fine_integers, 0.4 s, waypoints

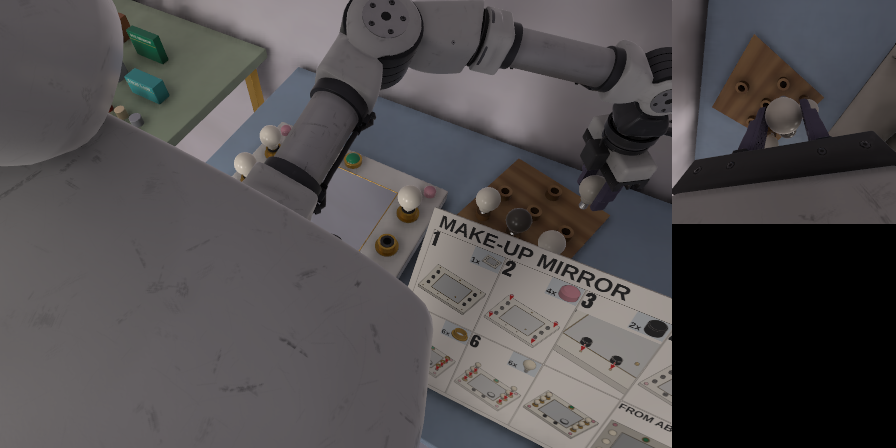R 767 -289 149, 0 -1 -100, -79 -61 0, 44. Base. Camera 164 -209 787, 44 33 -83, 53 -85 -6
76714,-28897,14893,28133,-13824,136,4358,0,0,0

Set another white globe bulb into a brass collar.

76710,-28897,15982,28130,-13821,116,3969,-3,3,0
